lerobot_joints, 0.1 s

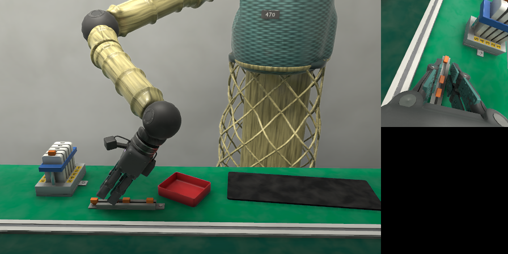R joints 71 33 84 86 46 94 127, 829 -242 796, 20 -54 -82, -93 -37 1, 20. Torso joints 748. Base. Camera 1420 215 1257, -86 -36 -37, -38 92 0
{"j1.pos": 70.6, "j2.pos": 33.1, "j3.pos": 83.7, "j4.pos": 85.8, "j5.pos": 46.4, "j6.pos": 93.9, "j7.pos": 127.5, "grip.pos": 18, "t1.pos": 747.6, "forward.pos": 0.0, "left.pos": 0.0, "turn_left.pos": 0.0}

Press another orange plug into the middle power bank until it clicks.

{"j1.pos": 70.7, "j2.pos": 33.1, "j3.pos": 83.7, "j4.pos": 85.8, "j5.pos": 46.4, "j6.pos": 93.9, "j7.pos": 127.5, "grip.pos": 0, "t1.pos": 747.6, "forward.pos": 0.0, "left.pos": 0.0, "turn_left.pos": 0.0}
